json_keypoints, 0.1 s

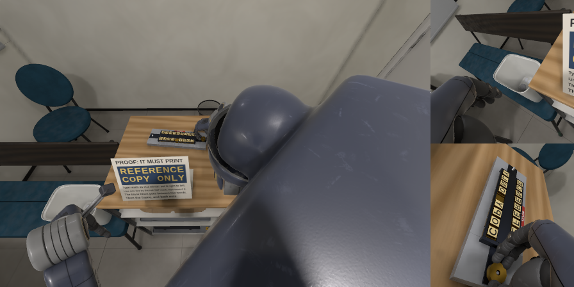R 387 -537 39, 0 0 -100, 98 19 0, 20, tips 15 30 124, 24 64 125, 6 65 125, -10 40 59, -22 41 53. L 429 4 230, 0 0 -100, -100 0 0, 96, tips 15 12 123, 21 -106 124, 4 -106 125, -13 -107 122, -28 -104 102. Base. Head -62 54. Camera 67 -67 771, 27 -52 -81, -88 -47 0
{"right": {"points": [386.8, -537.0, 159.3, 366.8, -540.8, 39.3, 406.2, -533.0, 39.3], "thumb": [14.6, 29.6, 123.9], "index": [23.9, 64.5, 125.3], "middle": [6.5, 65.0, 125.0], "ring": [-10.0, 40.4, 58.5], "little": [-21.5, 40.6, 52.8]}, "left": {"points": [429.3, 3.6, 349.7, 371.0, 3.9, 229.8, 487.0, 3.9, 229.5], "thumb": [15.0, 12.0, 123.1], "index": [21.1, -105.7, 124.2], "middle": [4.0, -106.2, 125.3], "ring": [-12.6, -106.9, 121.5], "little": [-28.2, -104.4, 102.2]}, "base": [0.0, 0.0, 0.000], "head": [-1.083, 0.943]}

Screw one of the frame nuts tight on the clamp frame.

{"right": {"points": [386.4, -537.5, 159.3, 373.8, -534.2, 39.4, 398.3, -540.2, 39.3], "thumb": [16.4, 39.3, 121.4], "index": [22.7, 58.6, 123.5], "middle": [6.4, 60.4, 123.2], "ring": [-10.0, 41.1, 57.2], "little": [-21.3, 41.2, 52.1]}, "left": {"points": [429.4, 3.4, 349.7, 371.0, 3.5, 230.0, 487.0, 3.6, 229.5]}, "base": [0.2, 0.1, 0.000], "head": [-1.081, 0.942]}
